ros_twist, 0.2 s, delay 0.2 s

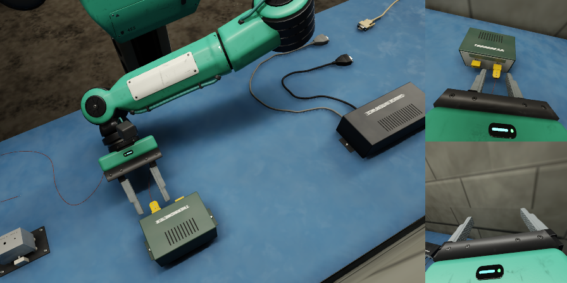R 539 -388 466, 97 23 -7, 23 -97 5, 110. L 529 -235 34, 82 -5 -57, -6 -100 0, 45. Camera 799 -227 602, -48 25 -84, 53 85 -5

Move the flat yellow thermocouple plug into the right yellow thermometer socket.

right_twist: {linear: {x: 0.000, y: 0.000, z: 0.000}, angular: {x: 0.00, y: 0.00, z: 0.00}}
right_gripper: {position: 0.110}
left_twist: {linear: {x: -0.100, y: 0.005, z: 0.115}, angular: {x: 0.00, y: 0.00, z: 0.00}}
left_gripper: {position: 0.070}
